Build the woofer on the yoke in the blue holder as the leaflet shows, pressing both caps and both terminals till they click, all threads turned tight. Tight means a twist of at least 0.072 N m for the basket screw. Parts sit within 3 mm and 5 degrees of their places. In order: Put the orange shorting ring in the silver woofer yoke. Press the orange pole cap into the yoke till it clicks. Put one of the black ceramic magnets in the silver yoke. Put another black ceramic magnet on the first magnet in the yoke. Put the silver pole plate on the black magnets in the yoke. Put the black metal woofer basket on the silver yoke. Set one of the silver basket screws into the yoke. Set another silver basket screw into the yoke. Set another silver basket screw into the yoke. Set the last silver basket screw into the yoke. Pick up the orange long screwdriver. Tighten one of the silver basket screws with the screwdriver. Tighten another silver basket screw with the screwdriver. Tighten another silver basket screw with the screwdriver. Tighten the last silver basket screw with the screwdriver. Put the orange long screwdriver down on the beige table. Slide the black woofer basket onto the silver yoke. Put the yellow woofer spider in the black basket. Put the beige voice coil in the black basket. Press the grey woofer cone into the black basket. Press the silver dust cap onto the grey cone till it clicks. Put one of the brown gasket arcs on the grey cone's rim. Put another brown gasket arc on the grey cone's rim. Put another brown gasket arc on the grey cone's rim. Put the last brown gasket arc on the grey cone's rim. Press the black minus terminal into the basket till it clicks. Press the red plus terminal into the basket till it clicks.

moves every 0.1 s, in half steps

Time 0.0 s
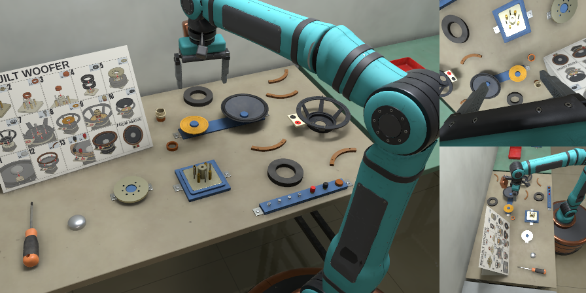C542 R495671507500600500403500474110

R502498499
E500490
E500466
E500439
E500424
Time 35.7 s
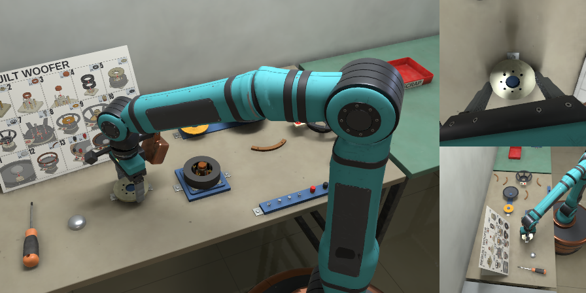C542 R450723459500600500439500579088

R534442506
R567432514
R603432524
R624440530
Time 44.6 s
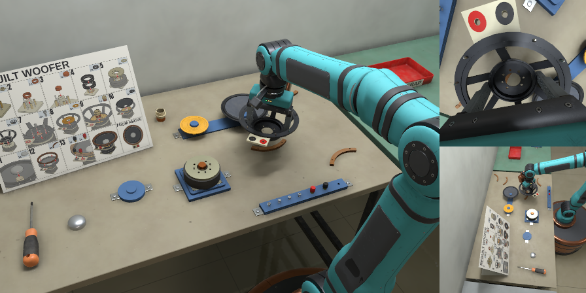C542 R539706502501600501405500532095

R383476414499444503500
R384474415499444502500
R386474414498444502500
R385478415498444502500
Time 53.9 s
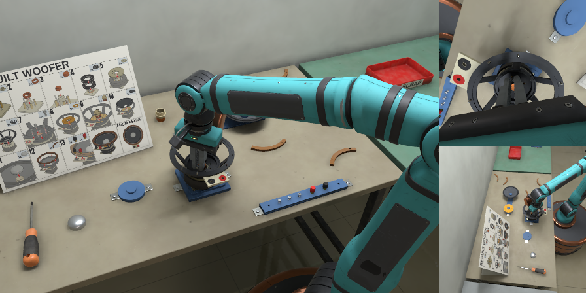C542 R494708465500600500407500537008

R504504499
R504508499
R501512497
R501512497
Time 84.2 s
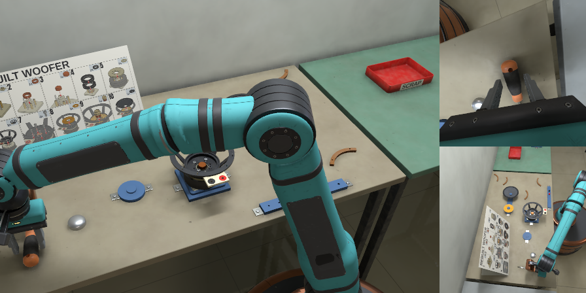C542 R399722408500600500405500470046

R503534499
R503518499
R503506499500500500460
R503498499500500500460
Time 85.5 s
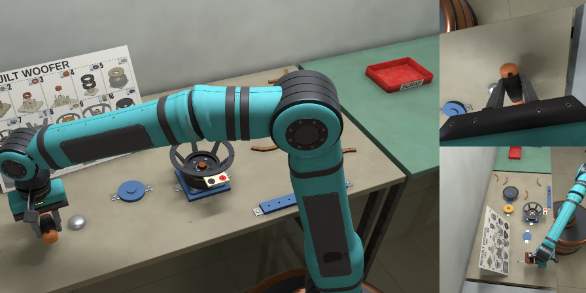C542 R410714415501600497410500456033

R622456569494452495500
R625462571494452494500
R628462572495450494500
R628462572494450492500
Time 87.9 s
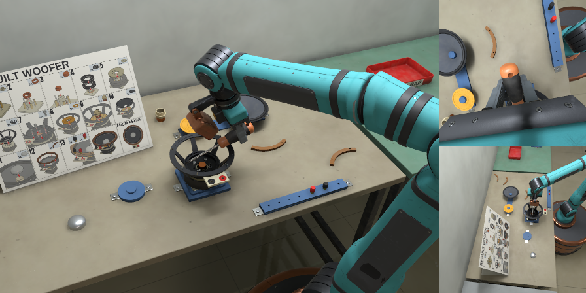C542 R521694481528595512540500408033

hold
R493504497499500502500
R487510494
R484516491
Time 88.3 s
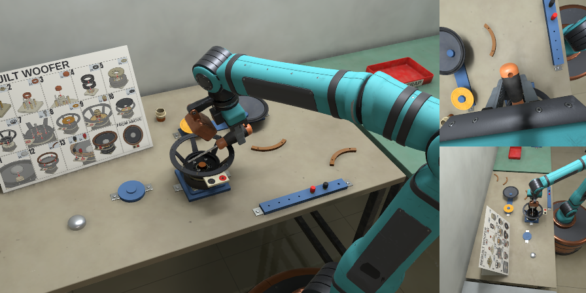C542 R520696481528595512540500408033

R486518492499498502500
R490514493
R495510496
R501504498
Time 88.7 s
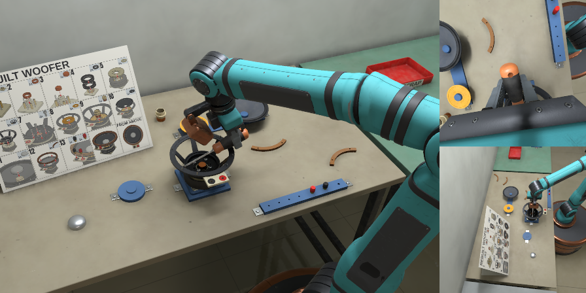C542 R518698480527596512541500409033

R503504499500500500510
R503504499500500500509
hold
hold
R501496498499500502500
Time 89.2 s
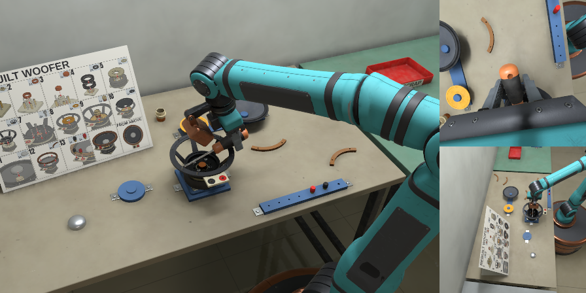C542 R518699480527596512541500409042

R496494498493502516500
R493494497485502533500
R493494495479502552500
R493496495476500561500
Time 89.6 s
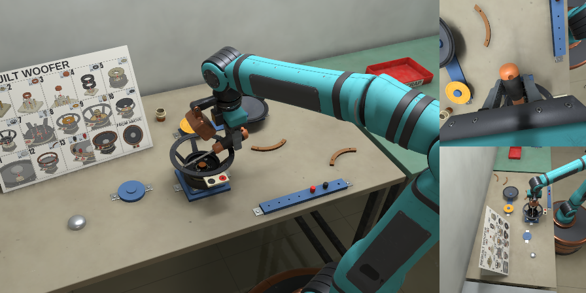C542 R517699480510599503540499408042

R493498495473500567500
R492498494471500568500
R492498494470500568500
R492494494470500568500
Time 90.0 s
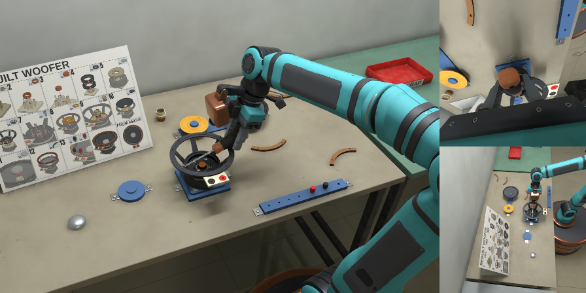C542 R515699479472595487540499408042

R491494496472500569500
R491492496472502569500
R493492497472502569500
R493490495471500566500
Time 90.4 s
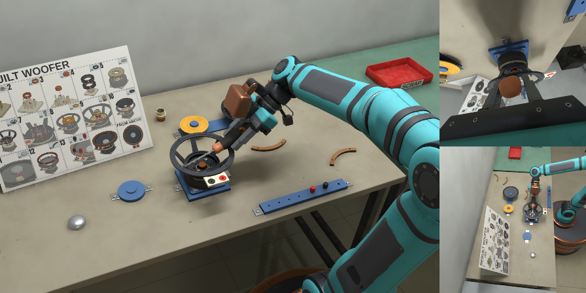C542 R514697478431566471540500408042

R495492496475500559500
R495492496479500550500
R497494497484500532500
R499496497
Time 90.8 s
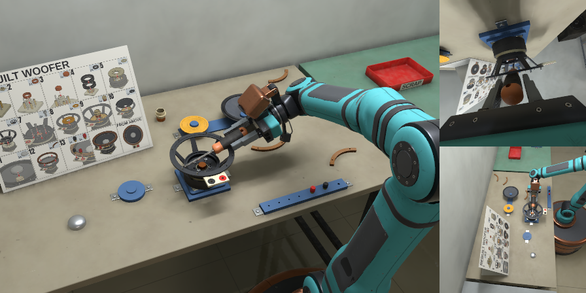C542 R513696478414536464539501408042

hold
hold
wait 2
R499498497
R500500496
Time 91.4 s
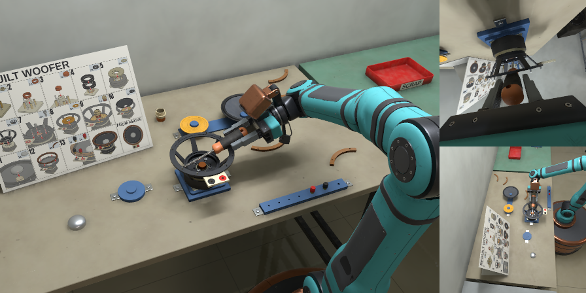C542 R513696478414534463539500408042

hold
hold
hold
R496498498
R494498498502498501460
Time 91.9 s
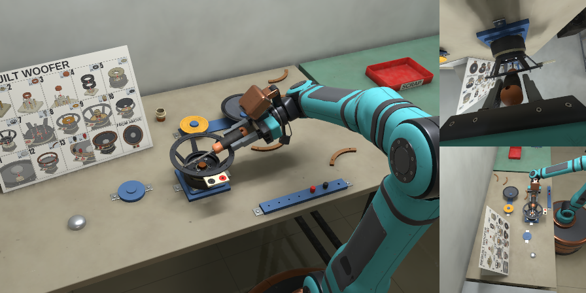C542 R513696478414535463539500408042

R495498496502498501460
R499498497500500500460
R501498498500500500490
R501496498500500500490
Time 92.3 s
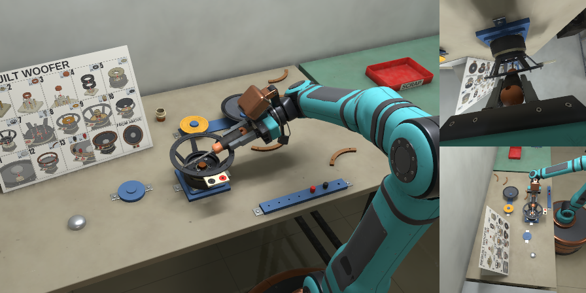C542 R512696477414535463540500408033

R503490499501500498490
R503478499502500495500
R496456498508500482500
R485436495516500463500
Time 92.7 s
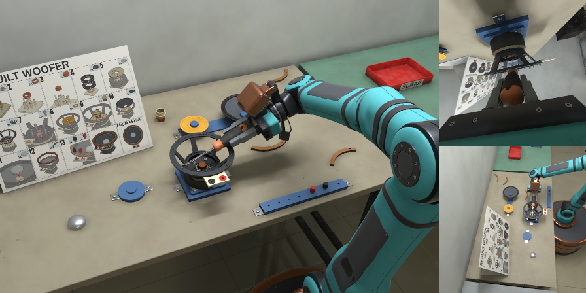C542 R512693478416539463540500408033

R475420493525500448500
R470412493531500435500
R466420494533498436500
R463434495534492438500
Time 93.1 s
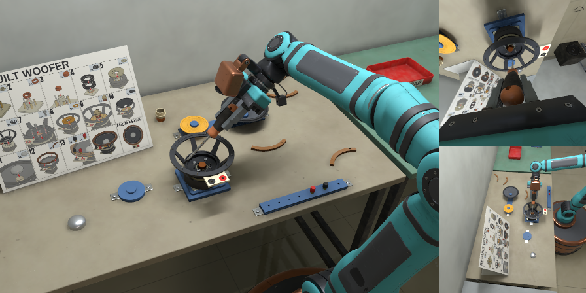C542 R507679477439574472541500409033

R463448494534488445500
R460458490537474449500
R455470487541454453500
R452482483541432454500
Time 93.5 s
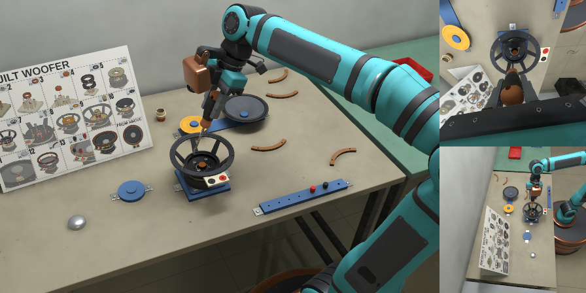C542 R499671475471595486556505417033

R450494481537414460500
R455504479530398465500
R471504485520388478500
R491502492510382490500
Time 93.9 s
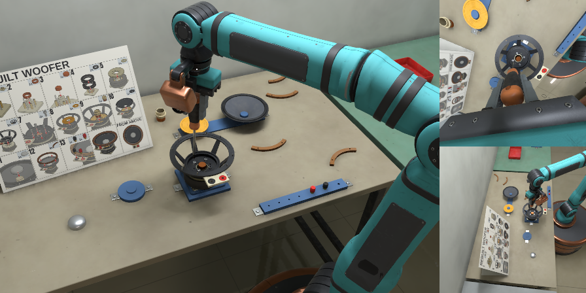C542 R491671472497600498591502458033

R503498497501378497500
R504498499500382500500
R504498500500402500500
R502498499500428500500
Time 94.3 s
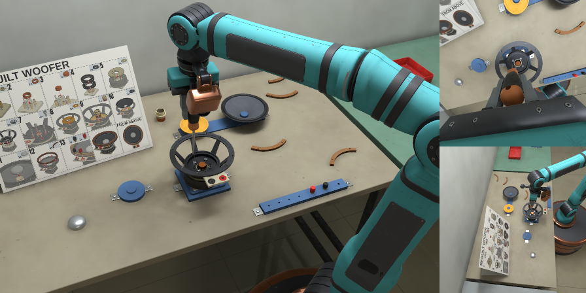C542 R491671472500600500592500539033

R503496499500460500500
hold
R501498498501496498500
hold
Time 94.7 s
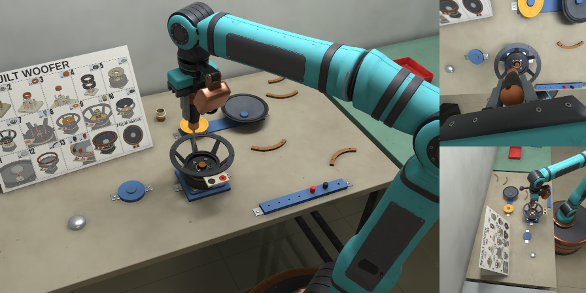C542 R491671472500600500584500555033

hold
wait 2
R504496498
R506496499
hold
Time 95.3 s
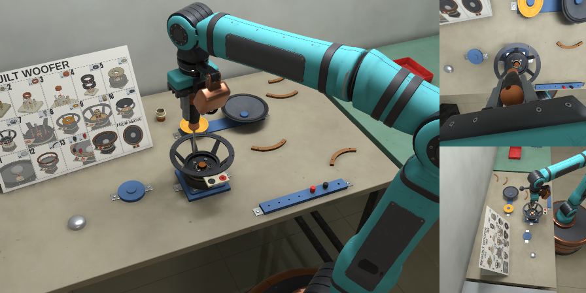C542 R491671472501600500584499555033

hold
hold
hold
R501502498501500503500
R501506498
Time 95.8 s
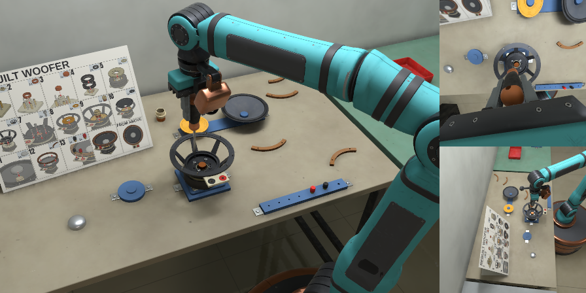C542 R491672472500600500584500555033

R501510498
R501510498499500502500
R501512498
R503512499
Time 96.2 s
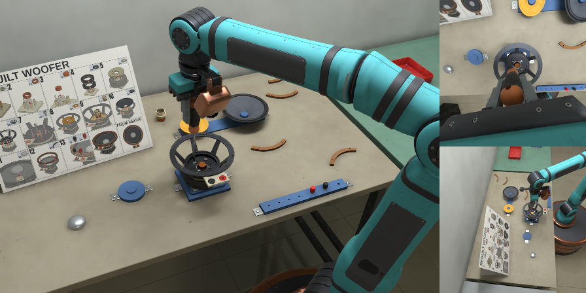C542 R491674472499600500584501555033

R503510499
R503506499
R501498498
hold
hold
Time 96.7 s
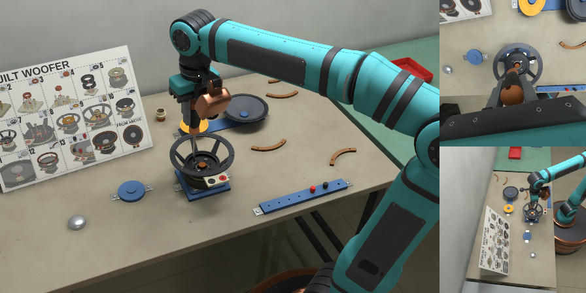C542 R491675472499600499584501555033

hold
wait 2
R501500498500544500500
R499502497500590500500
R499502497500620500500
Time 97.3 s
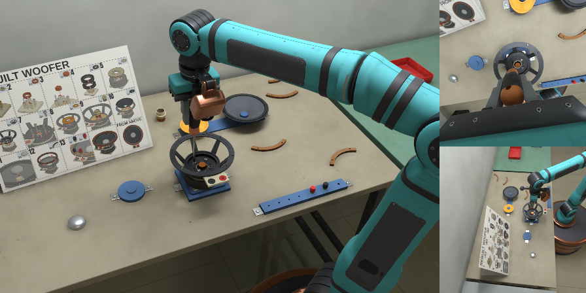C542 R491675472499600500595501532033

R499502497502626501500
R498500500502628500500
R498500500500628500500
R498500501500628500500
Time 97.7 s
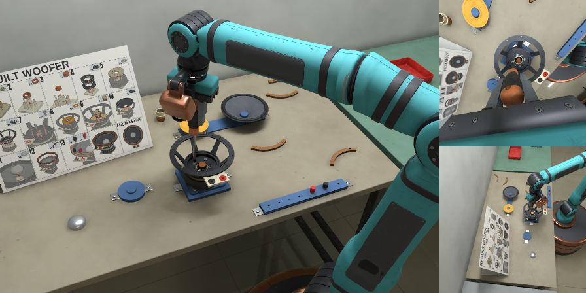C542 R491675472500600500588500453033

R500500500501626502500
R500500500503626500500
R500500500502626501500
R500500500502628501500
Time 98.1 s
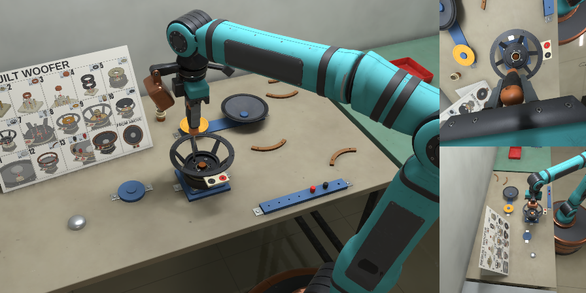C542 R490675472500600500526500403033

R502500501502628501500
R502500502502626500500
R502500502500626500500
R503500501502626499500
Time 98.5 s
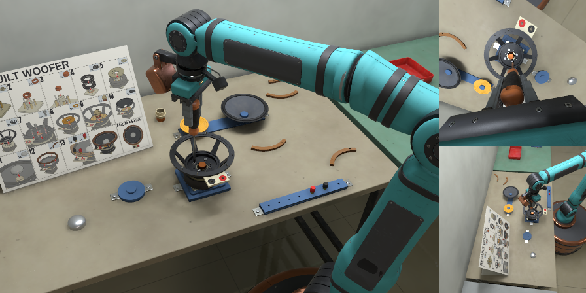C542 R490675473501600500447500415033

R503500501502628499500
R503500500501626499500
R504500501500626500500
R504500500500626500500
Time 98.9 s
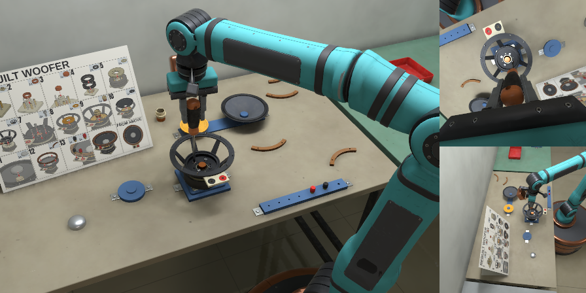C542 R491675473501600499402501481033

R504500499500628500500
R504500498500628498500
R503500497502626500500
R505500496502626499500
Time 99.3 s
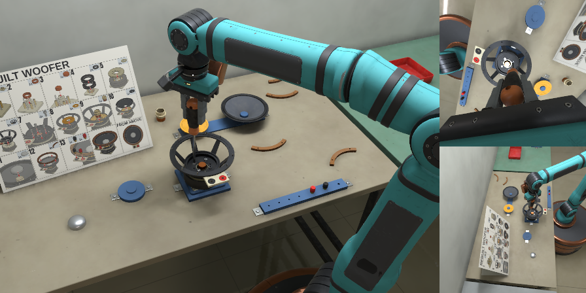C542 R491675473501600499419501559033

R504500495500626500500
R503500497500628500500
R502500497498628499500
R501500496500626500500
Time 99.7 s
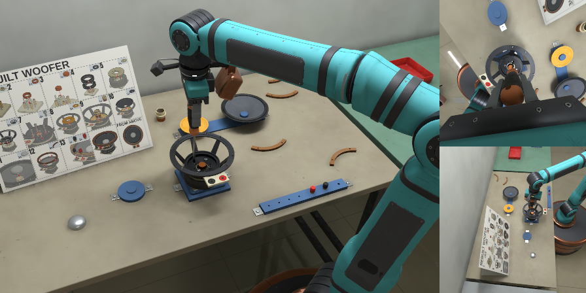C542 R492675473500600499488501599033

R502496496500594500500
R502490498
R502488500500482500500
R500490500500426500500
